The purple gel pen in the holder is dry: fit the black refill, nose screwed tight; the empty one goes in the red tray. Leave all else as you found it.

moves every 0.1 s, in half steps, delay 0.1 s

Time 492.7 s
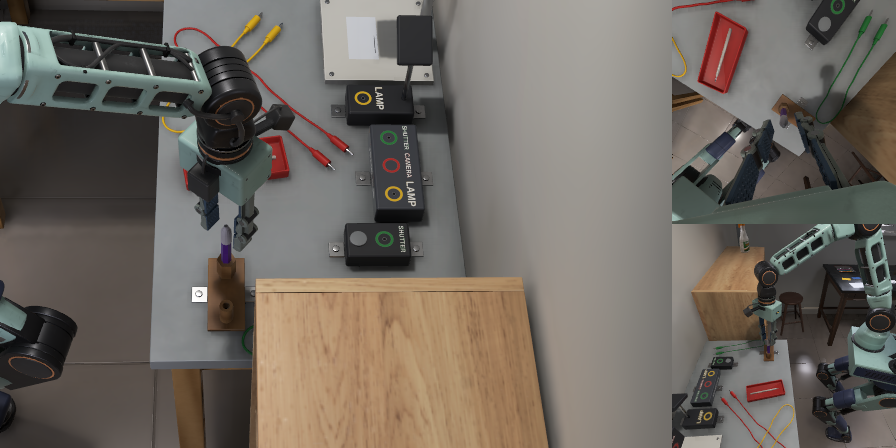C559 R492808431500600500581500441042e415705407

R480438500
R464442499500500500509e451476511
R449450495
R444458495498500501505
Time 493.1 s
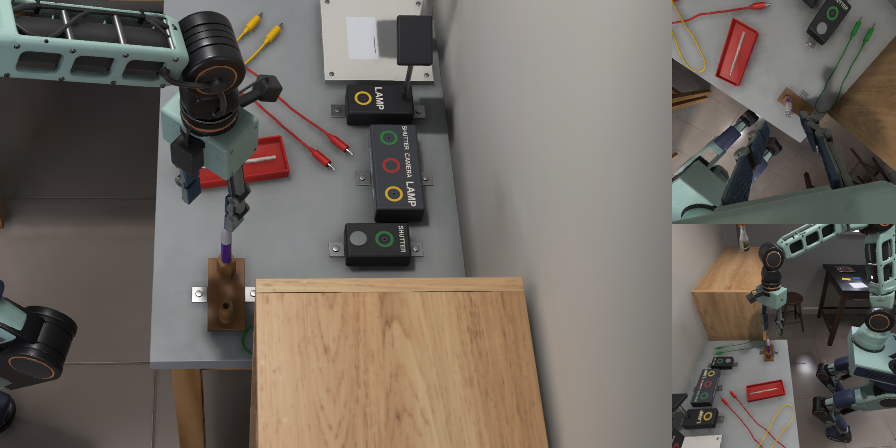C559 R487795431501600500581499441057e406701409

R452468499
R469480498
R485492496
hold
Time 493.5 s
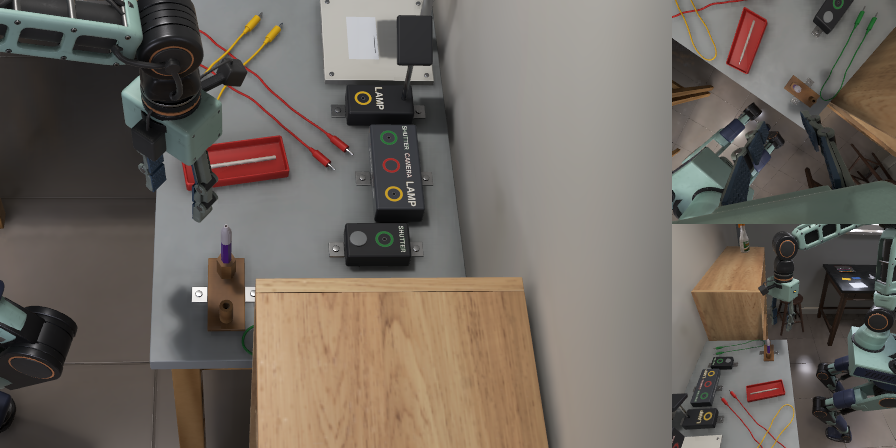C559 R477788431500600500581499441060e394696415

R500500500
hold
hold
hold
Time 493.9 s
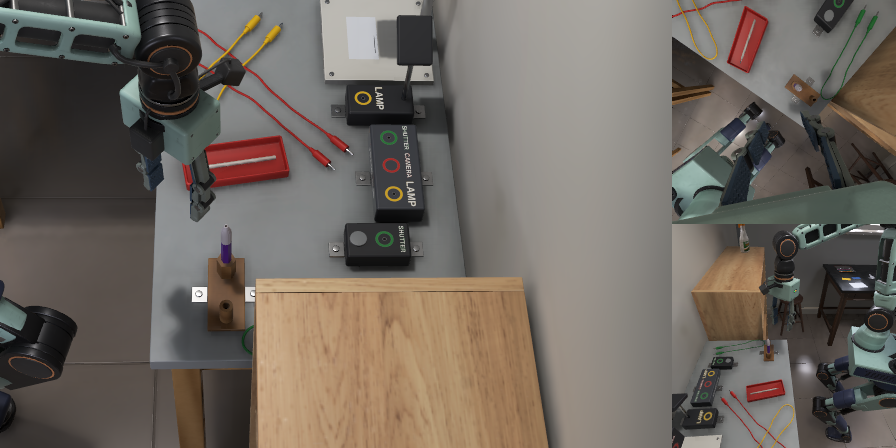C559 R477788431500600500581500441060e394696416

hold
hold
hold
hold
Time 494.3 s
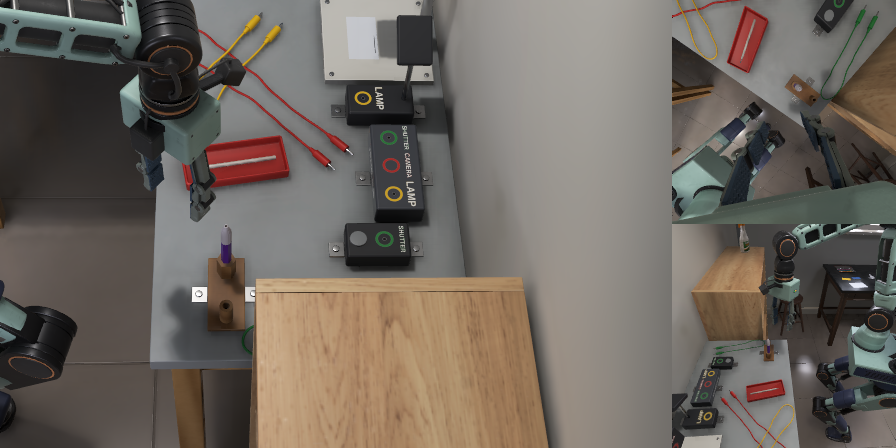C559 R477788431500600500581500441060e394696415

hold
hold
hold
hold
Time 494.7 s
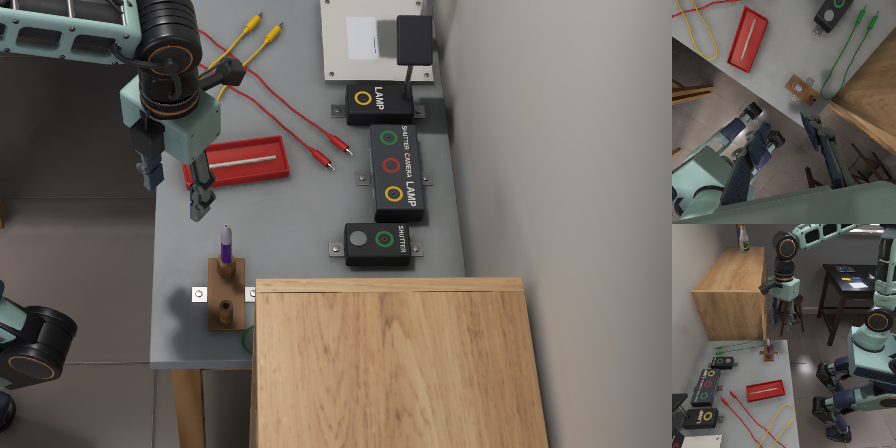C559 R477788431500600500581500441060e394696415

done
